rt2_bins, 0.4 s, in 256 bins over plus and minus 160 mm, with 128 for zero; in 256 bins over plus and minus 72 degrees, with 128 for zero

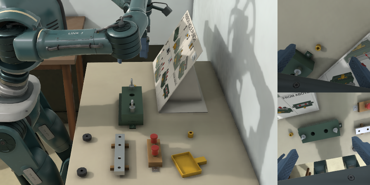R 417 8 1089, 0 0 -100, 0 -100 0, 110. L 389 242 929, -2 -4 -100, 90 43 -4, 110. Base. Camera 356 -1261 1673, 3 85 -52, 100 -4 0

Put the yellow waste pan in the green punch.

0 128 128 128 128 128 128 0 130 125 125 133 127 119 0 128 128 128
